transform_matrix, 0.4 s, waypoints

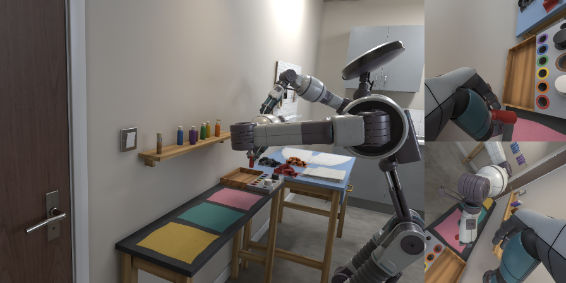R 626 -336 1262, 42 0 -91, 1 100 0, 58, tips 21 18 153, 30 97 154, 6 97 154. L 638 -192 1009, 35 34 -87, -70 71 0, 20, tips 21 -36 154, 30 -77 155, 6 -76 155. Base. Camera 51 1520 1437, 44 -88 -19, -89 -46 6
right matrix: -0.907 0.011 0.421 0.626 0.010 1.000 -0.005 -0.336 -0.421 0.000 -0.907 1.262; gripper: 0.058; thumb: 0.021 0.018 0.153; index: 0.030 0.097 0.154; middle: 0.006 0.097 0.154
left matrix: -0.623 -0.702 0.345 0.638 -0.614 0.713 0.339 -0.192 -0.484 0.000 -0.875 1.009; gripper: 0.020; thumb: 0.021 -0.036 0.154; index: 0.030 -0.077 0.155; middle: 0.006 -0.076 0.155
base: 0.000 0.000 0.000

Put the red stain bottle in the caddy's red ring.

right matrix: -0.907 0.010 0.421 0.626 0.010 1.000 -0.004 -0.335 -0.421 0.001 -0.907 1.262; gripper: 0.059; index: 0.030 0.098 0.154
left matrix: -0.625 -0.698 0.350 0.634 -0.613 0.716 0.333 -0.242 -0.483 -0.006 -0.876 0.960; gripper: 0.005; thumb: 0.023 -0.049 0.150; index: 0.029 -0.068 0.152; middle: 0.006 -0.072 0.153
